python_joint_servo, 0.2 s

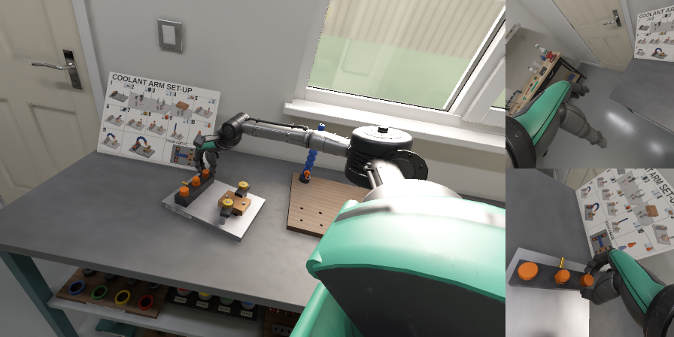R joints 95 78 -95 82 80 -44 17, 578 -508 68, -1 -1 -100, 99 -13 -1, 30, tips 15 24 124, 24 69 125, 7 69 125, -10 41 65, -22 40 59. L joints 121 -4 -48 55 50 -112 45, 555 -38 488, 0 0 -100, -100 0 0, 96, tips 15 12 123, 21 -106 124, 4 -106 125, -13 -107 122, -28 -104 102. Torso joints 200. Base. Head -53 26. Camera 135 -74 488, 45 -72 -53, -79 -60 14
right.servo_j([1.655, 1.362, -1.657, 1.433, 1.389, -0.771, 0.289])
right.gripper.move(0.030)
right.move_thumb(0.015, 0.024, 0.124)
right.move_index(0.024, 0.069, 0.125)
right.move_middle(0.007, 0.069, 0.125)
right.move_ring(-0.010, 0.041, 0.065)
right.move_little(-0.022, 0.040, 0.059)
left.servo_j([2.118, -0.068, -0.845, 0.959, 0.869, -1.956, 0.779])
left.gripper.move(0.096)
left.move_thumb(0.015, 0.012, 0.123)
left.move_index(0.021, -0.106, 0.124)
left.move_middle(0.004, -0.106, 0.125)
left.move_ring(-0.013, -0.107, 0.122)
left.move_little(-0.028, -0.104, 0.102)
torso.move(0.200)
base.move(0.000, 0.000, 0.000)
head.move(-0.932, 0.460)

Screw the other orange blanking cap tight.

right.servo_j([1.597, 1.324, -1.585, 1.261, 1.826, -0.798, -0.406])
right.move_thumb(0.014, 0.024, 0.124)
right.move_little(-0.021, 0.040, 0.059)
left.servo_j([2.119, -0.068, -0.845, 0.957, 0.869, -1.956, 0.778])
